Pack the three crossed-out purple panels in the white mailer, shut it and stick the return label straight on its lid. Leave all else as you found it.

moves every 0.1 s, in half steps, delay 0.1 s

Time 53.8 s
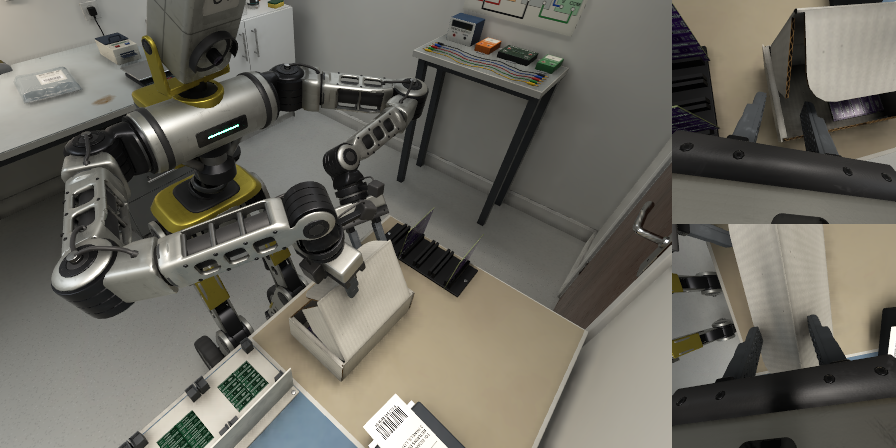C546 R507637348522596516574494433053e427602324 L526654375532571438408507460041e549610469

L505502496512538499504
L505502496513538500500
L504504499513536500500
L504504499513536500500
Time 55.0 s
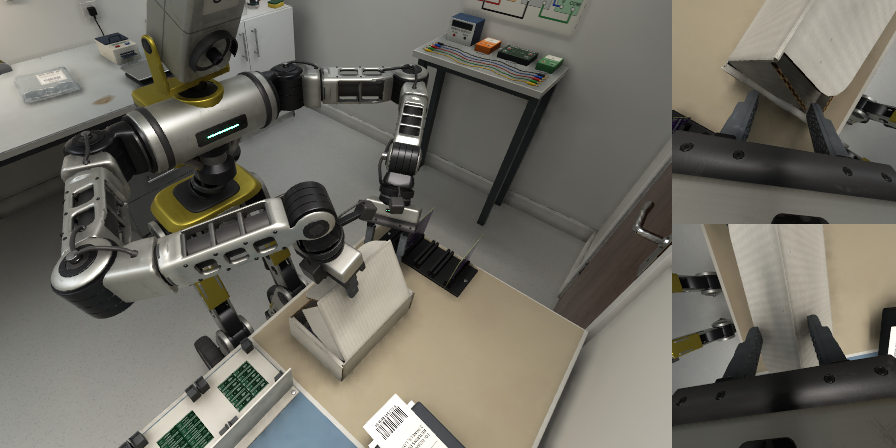C546 R507637348522596516574494433053e427602324 L529655375483587453409505542056e549603472

L507508502512536499504e499498473
L507514502510532500500e499498468
R497510500494502495500 L504522502508522501500
R494520505488502487500 L501528502504510499500
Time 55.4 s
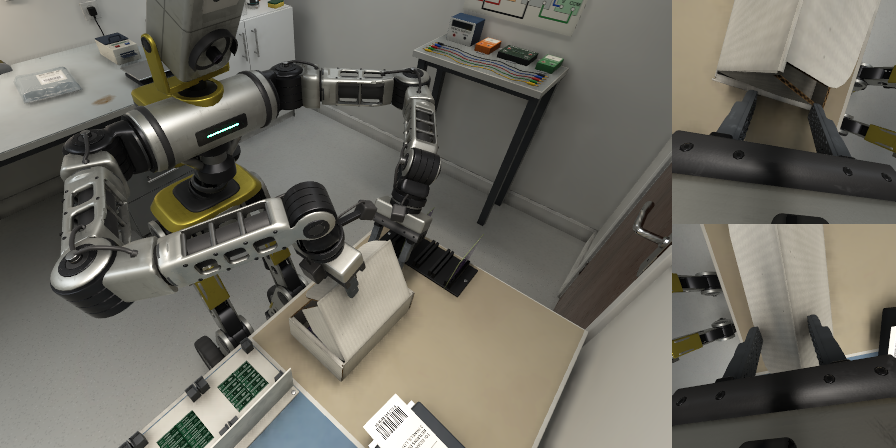C546 R507637348522596516574494433053e427602324 L530657375473590466423501564060e549603466

R489530508484500482500 L500524500
R487536510481500479500
R490542507480500480497 L502504499500500500500
R492544506480502480500
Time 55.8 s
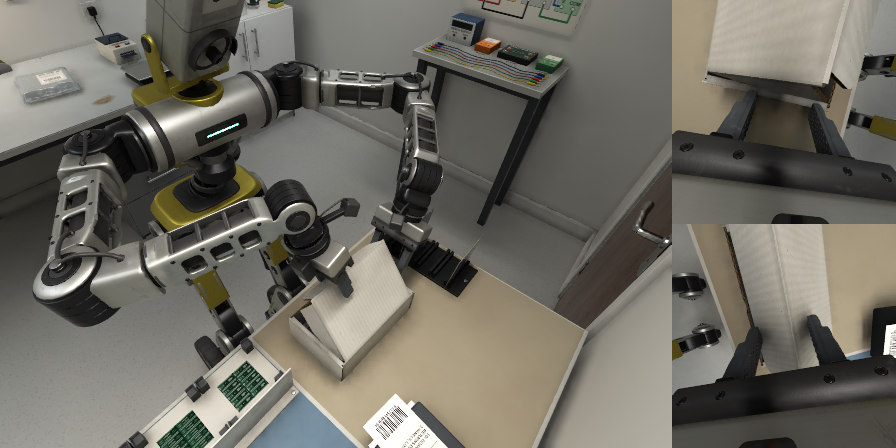C546 R505642350533594505572478435053e420604322 L530661375471591469426500567060e549605464

R492542503483502481500
R494538502487500482500
R497534500
R500530500502500503500
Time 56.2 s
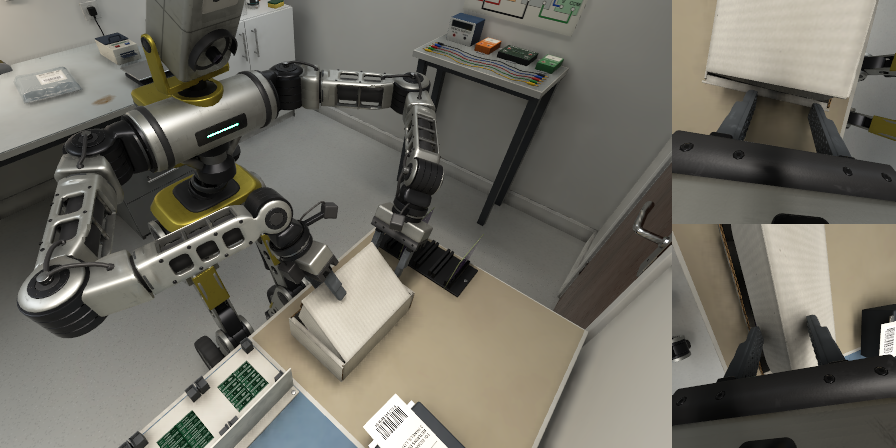C546 R503649352547588493568459439051e415608320 L531661375471591469426499567060e549605464

R500526500511502514500
R497520500519502521500
R495516504521500521500
R490514507516500518500e506498501
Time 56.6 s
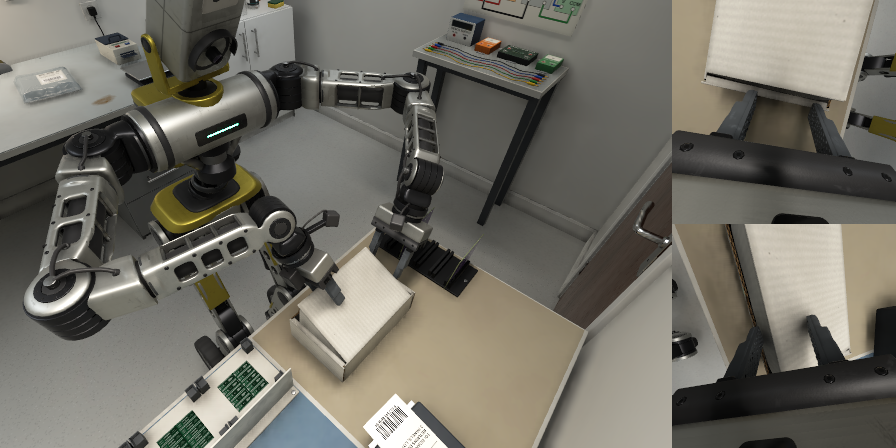C546 R502653352540592498570468436051e416610320 L531661375471591469426499567060e549605464

R484514512512502513518
R481516517512502513500
R484518515508500511529
R492524509504500505500
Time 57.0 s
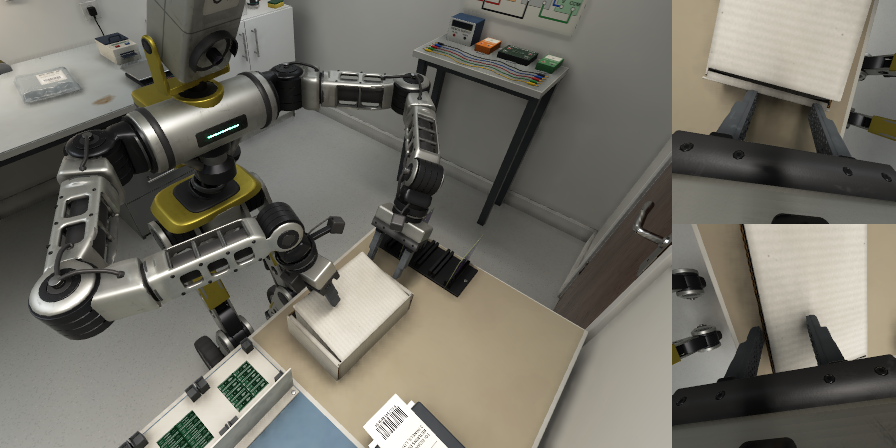C546 R499656355530595508573482434051e417610321 L531661375471591469426499567060e549605464

R496528505499500498500
R500528500495500494500
R500524497496500495500
hold
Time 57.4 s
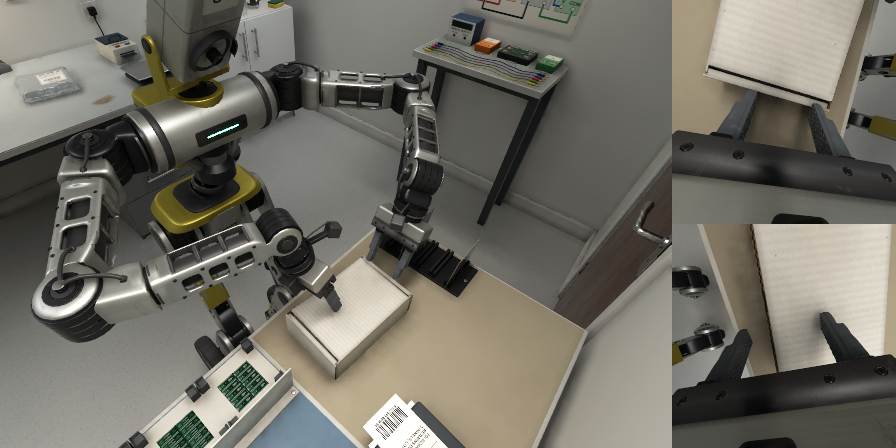C546 R498661356531595507573482434080e416613321 L531661375471591469426499567060e549605464

hold
hold
R502484499 L502480499
R502462493498502501491 L506458498498502501460
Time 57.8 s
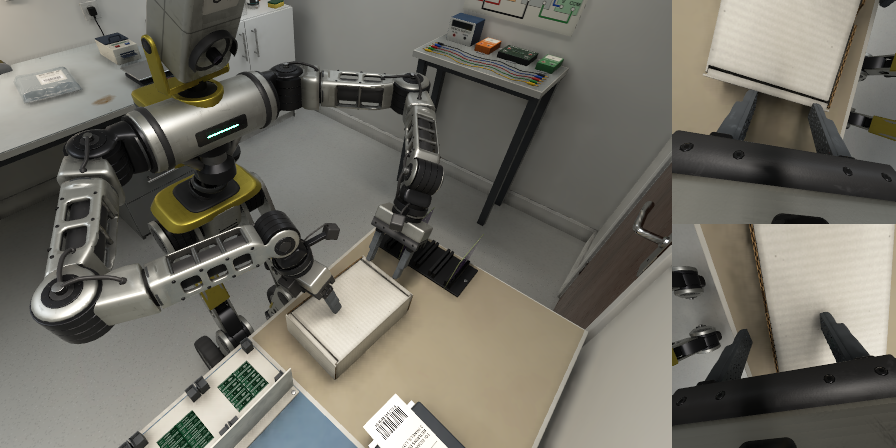C546 R498662356532595507573480434080e416613321 L531661375471591469426499567060e549605464

R514450469489504496500 L522438493494506505460
R526458442479508489489 L540436490490510507460
R536476422472512486500 L540448490492510509480
R539492413469512486490 L530464493495506506500
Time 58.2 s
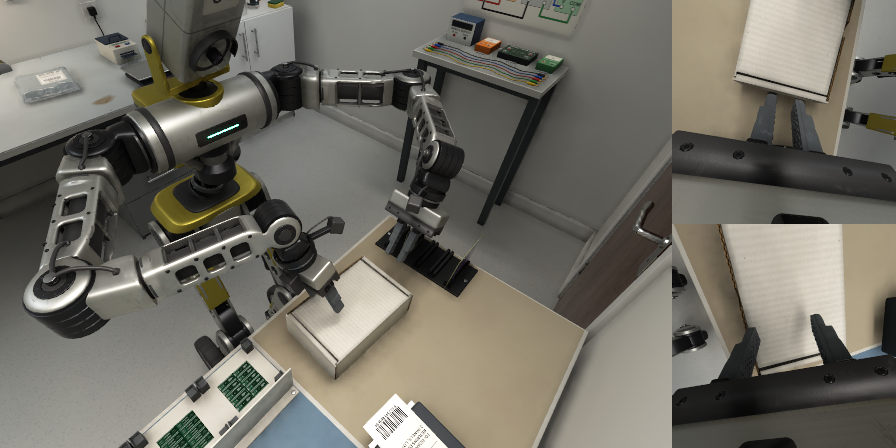C546 R502653347536593495569470434060e416609320 L537648374466588466429500571003e549603464

R538498411468512484500 L515480496497504502500
R536498412467512483494
R539496413467512483500
R539496413466512485495
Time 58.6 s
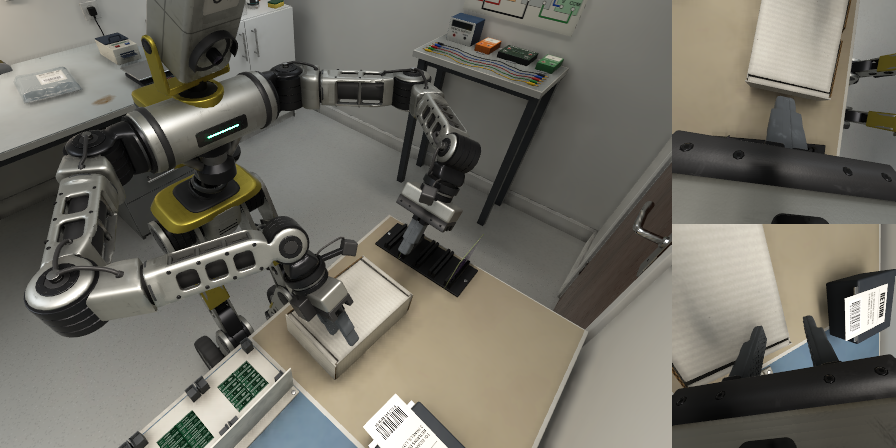C546 R510652328545584470558447438044e417608321 L539645373463586466431500573000e549602463

R536494412466512485500e516498505
R534494419468512484497
R528494434475510487500
R519498453483506491500
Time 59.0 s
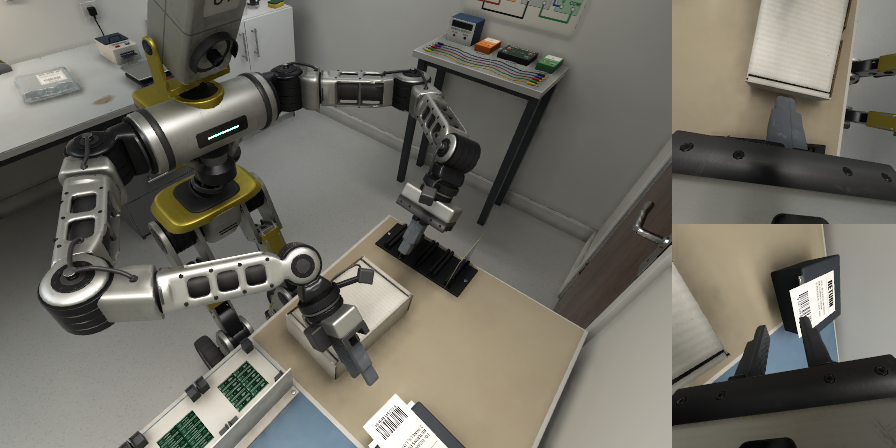C546 R518651310550569447546428448036e420608322 L539645373463587466431500573000e549602463

R511500474491504494500
R502500493496502498500
R500500500
hold
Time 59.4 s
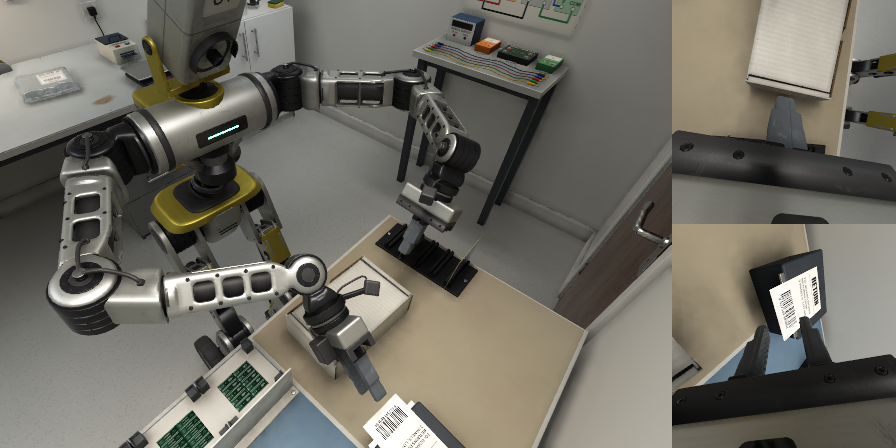C546 R520651306551564442542423452036e422609322 L539645373463587466431500573000e549602463

R500502497
R508512491
R517520482
R522526476
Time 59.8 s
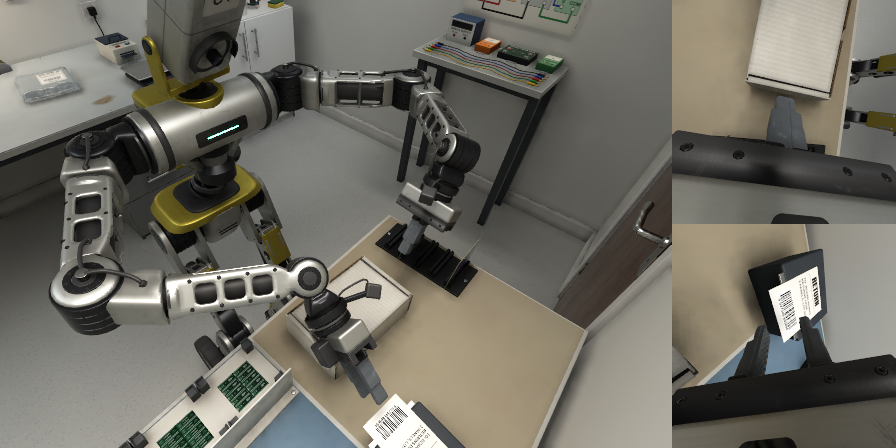C546 R521652304551564442542423452036e422610322 L539645373463587466431500573000e549602463

R523526475
R519518478
R513504485
R507490492
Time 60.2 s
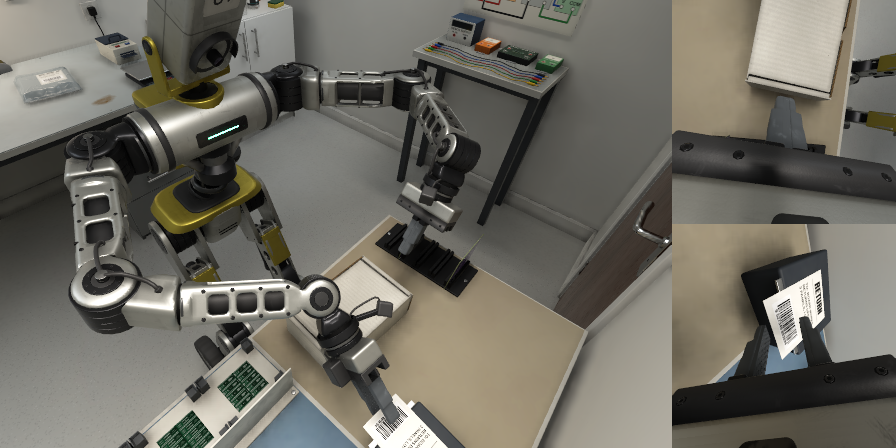C546 R525657299550564442542423452036e426612324 L539645373463587466431500573000e549602463

R500480500
R500484503
R498492501
hold
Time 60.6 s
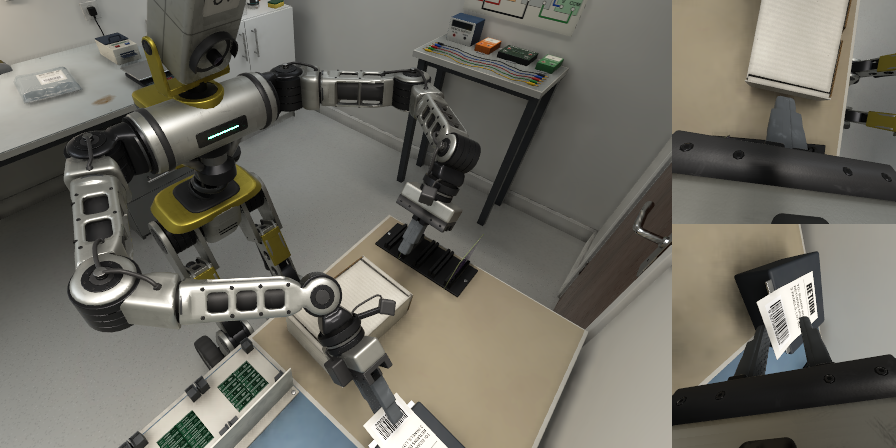C546 R526654299551564442542423452036e426611324 L539645373463587466431500573000e549602463

R500500500500500500464
hold
hold
hold
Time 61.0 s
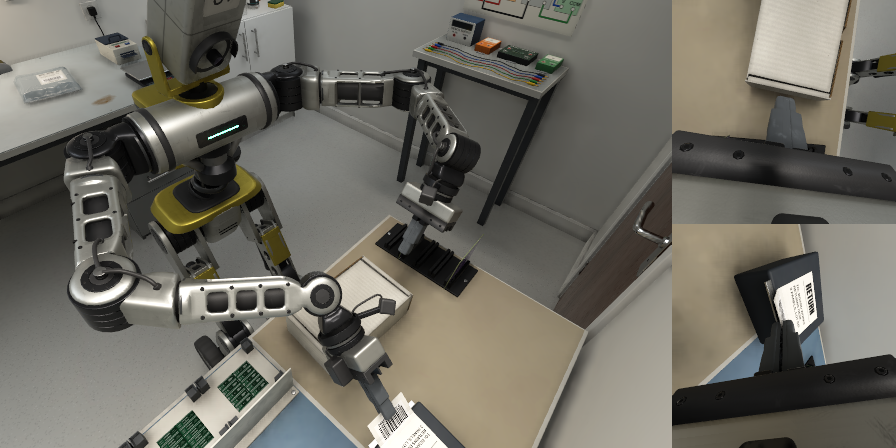C546 R526653299551564442542423452000e426611324 L539645373463587466431500573000e549602463

R500500500
R500484500
R502466499
R503448498 L500500500
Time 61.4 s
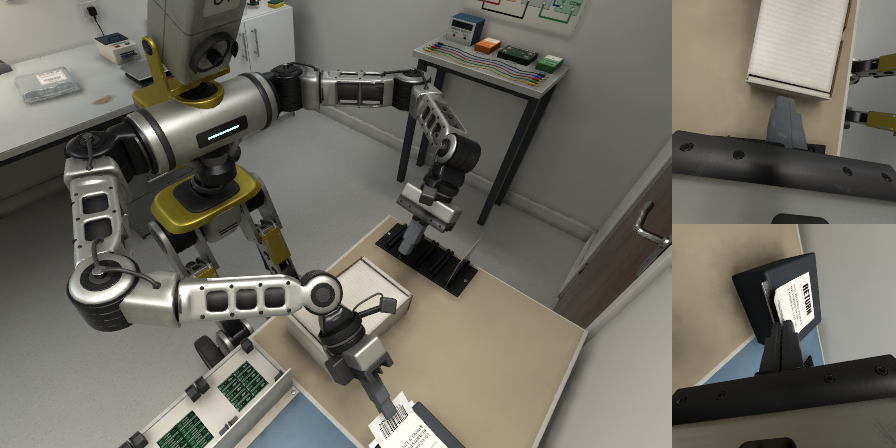C546 R526651298551564442542423452000e427610324 L539645373463587466431500573000e549602463

R502442496
R503436498
R500436507
R492452539
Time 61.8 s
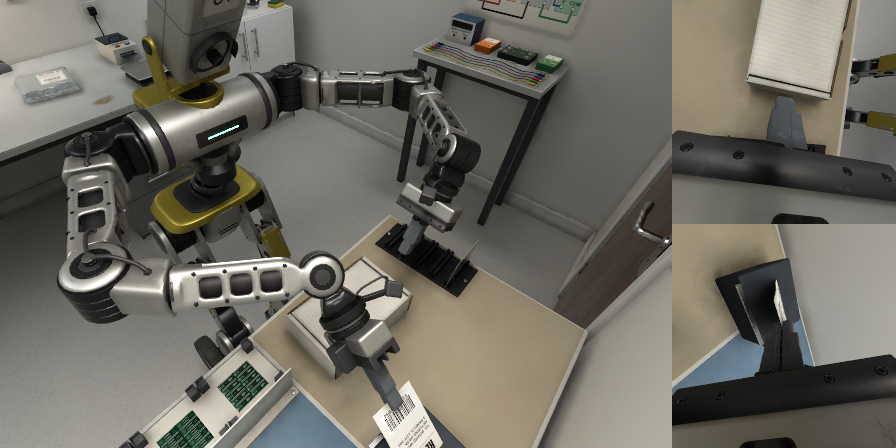C546 R526638298550564442542423452000e427605324 L539645373463587466431500573000e549602463

R482474572500498500500
R475492589499498498500
R473502596
R474508598500498500500
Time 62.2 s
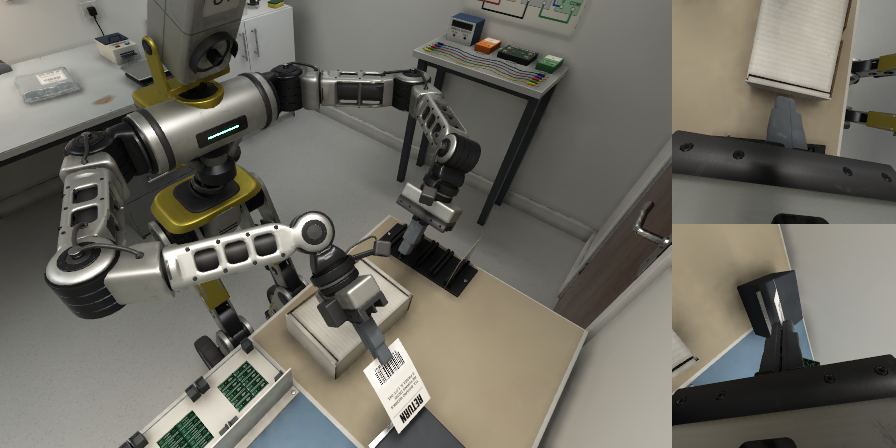C546 R522633314552563443542423453000e425601324 L539645373463587466431500573000e549602463

R475508599500498500500e512490506
R472508599499498498500e520492510
R474508598
R476508594500498500500
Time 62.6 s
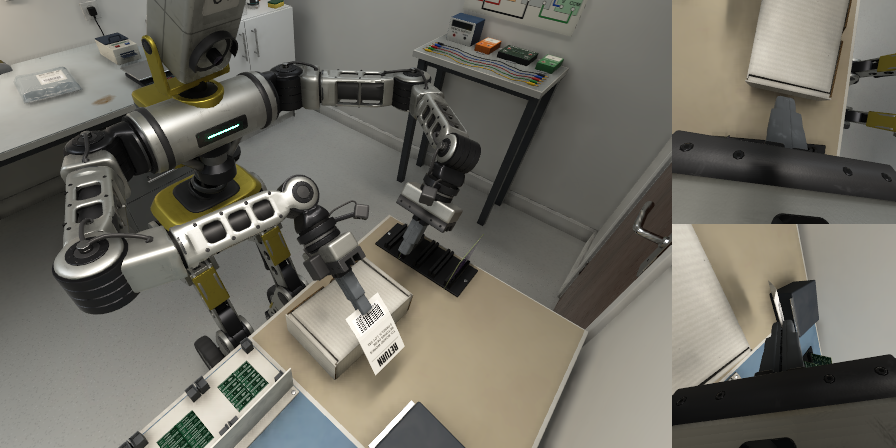C546 R516635335553562443542422454000e427600325 L539645373463587466431500573000e549602463

R479506584
R481504565
R488504544500500500500
R494502522
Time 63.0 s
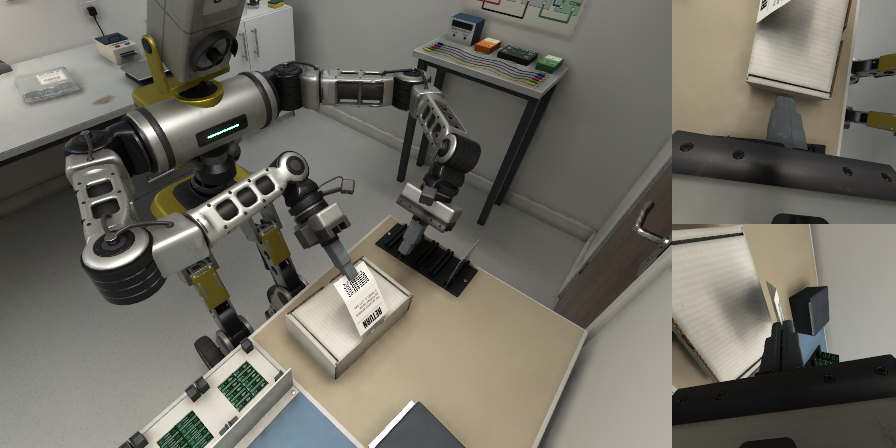C546 R512636352554562443542422454000e434600328 L539645373463587466431500573000e549602463

hold
hold
hold
R500518500
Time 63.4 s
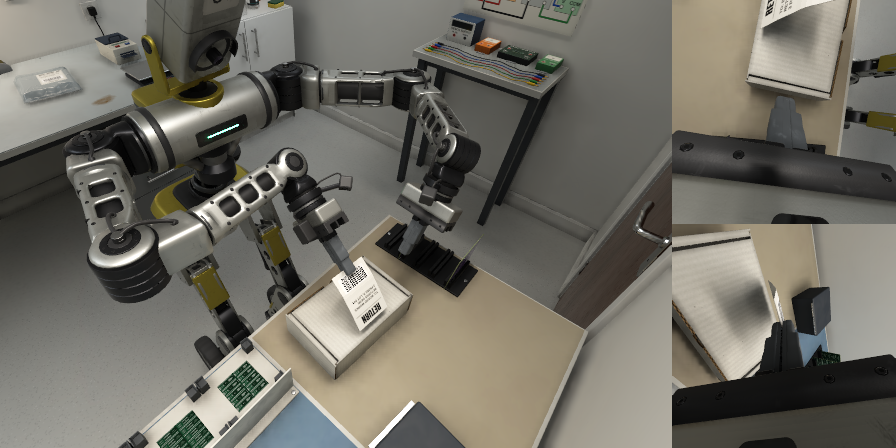C546 R512636353554562443542422454000e436600329 L539645373463587466431500573000e549602463

R497534502 L499500496
R492540509 L493504480497500502500
R488538514 L484506459495500504500
R485538517 L473510435492500506500
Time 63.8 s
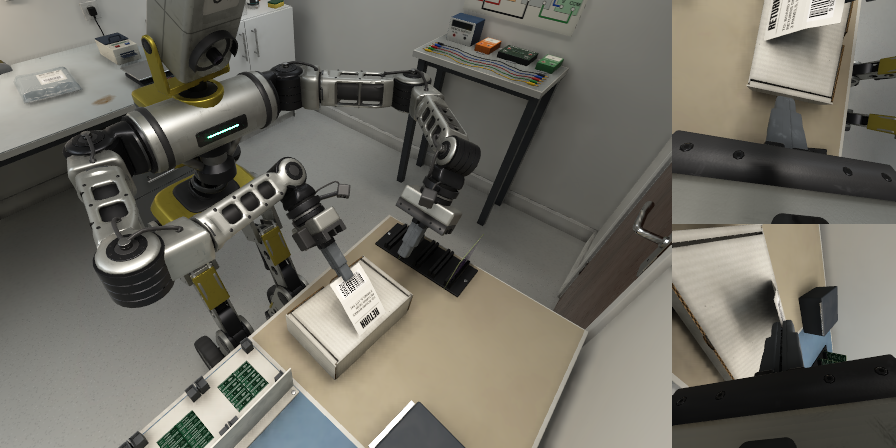C546 R510643355554562443542422454000e436603329 L538645370463586464431500573000e549602462

R483536518e508506504 L464514417489500508500
R485538517e510494507 L456524413488500507500
R488538514e509498506 L454532420491500504500
R488536511e508508504 L458542439495500504500
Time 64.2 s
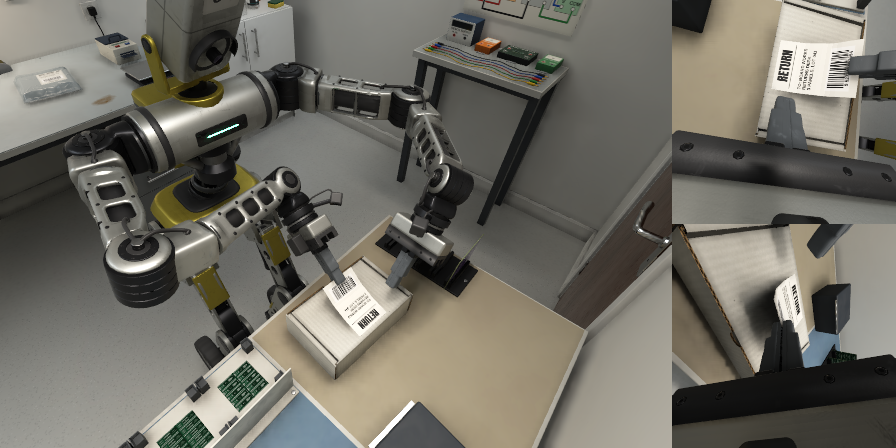C546 R507651358554562443542422455000e437605330 L530649353458581459431502573000e546606449

R490532507e504502505 L467546460e486514465
R495518504 L481538479e491512482
R500506503500500500516 L494528492e496512498
L500518500
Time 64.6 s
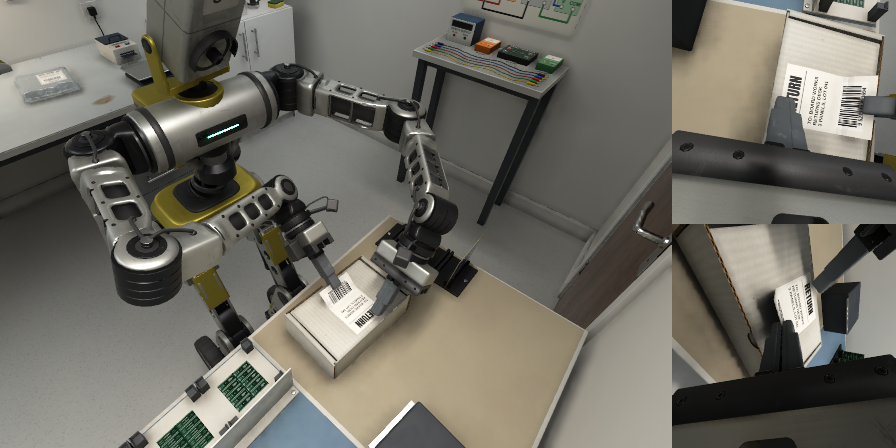C546 R506656359554562443542422455000e439605331 L524658345457580458431502573000e543610441

R500500500
hold
R497500502
R490504510e506486505
